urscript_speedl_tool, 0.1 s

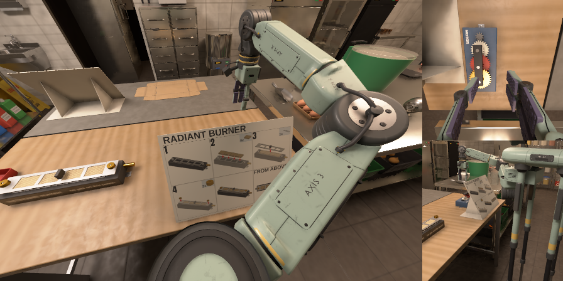R 121 300 516, -1 100 0, -22 0 98, 50. Base. Camera 530, 0 71 70, 100 0 0

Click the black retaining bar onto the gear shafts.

halt
